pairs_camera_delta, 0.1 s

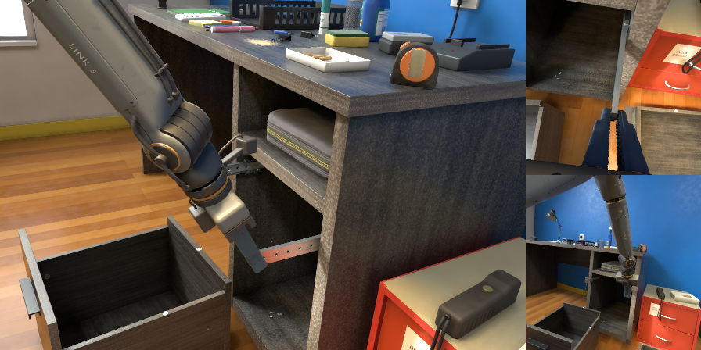R -12 146 769, 38 73 58, 46 40 -80, 9. Camera 927, 5 -91 -42

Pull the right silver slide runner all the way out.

position x=-2 y=+0 z=-1 rotation rx=+0.2 ry=-0.2 rz=+0.3 grip=+36
